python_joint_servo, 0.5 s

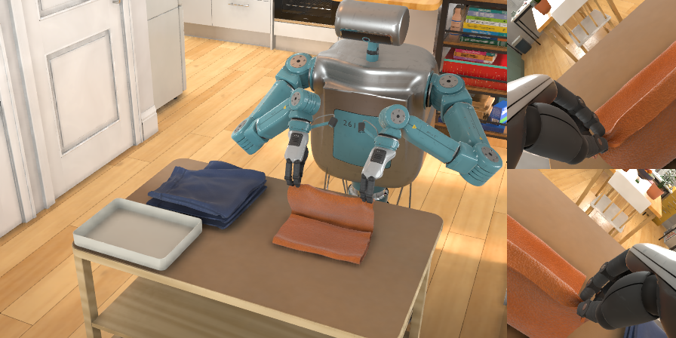R joints 71 17 -45 115 32 -115 58, 533 -78 933, -3 5 -100, 100 -1 -3, 0, tips 16 48 123, 21 64 124, 4 60 125. L joints 78 32 -53 118 46 -104 64, 535 126 932, -3 -5 -100, -100 1 3, 0, tips 16 -43 124, 21 -58 125, 4 -56 125. Torso joints 198. Base. Camera 2046 478 1829, -80 -37 -47, -42 91 0
right.servo_j([1.236, 0.292, -0.783, 2.004, 0.555, -2.000, 1.005])
right.gripper.move(0.000)
right.move_thumb(0.016, 0.048, 0.123)
right.move_index(0.021, 0.064, 0.124)
right.move_middle(0.004, 0.060, 0.125)
left.servo_j([1.363, 0.566, -0.922, 2.061, 0.803, -1.815, 1.109])
left.gripper.move(0.000)
left.move_thumb(0.016, -0.043, 0.124)
left.move_index(0.021, -0.058, 0.125)
left.move_middle(0.004, -0.056, 0.125)
torso.move(0.198)
base.move(0.000, 0.000, 0.000)

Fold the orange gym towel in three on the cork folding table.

right.servo_j([1.260, 0.321, -0.818, 2.049, 0.606, -2.017, 1.067])
right.move_thumb(0.016, 0.056, 0.120)
right.move_index(0.021, 0.060, 0.123)
right.move_middle(0.004, 0.058, 0.124)
left.servo_j([1.358, 0.574, -0.915, 2.108, 0.815, -1.844, 1.135])
left.move_thumb(0.016, -0.057, 0.120)
left.move_index(0.021, -0.052, 0.123)
left.move_middle(0.004, -0.052, 0.124)
torso.move(0.197)
base.move(0.012, 0.000, 0.000)
